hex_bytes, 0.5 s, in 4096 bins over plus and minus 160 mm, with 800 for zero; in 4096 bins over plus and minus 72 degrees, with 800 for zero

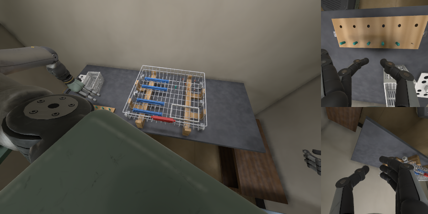R 617 467 63, -13 77 63, -91 16 -38, 25, tips 0 -22 145, 23 20 147, 0 21 146, -23 20 147. L -526 606 466, 11 99 -3, -96 11 26, 27, tips 0 23 145, 23 -103 129, 0 -21 146, -23 -100 132. Base. Camera 734, 0 85 53, 100 0 0

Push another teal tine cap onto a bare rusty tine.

7F8804801800800800CD3800800800800800800800800800800800800932B68A257FA7FE78EC9F800800800800800800800800800800800800800800800
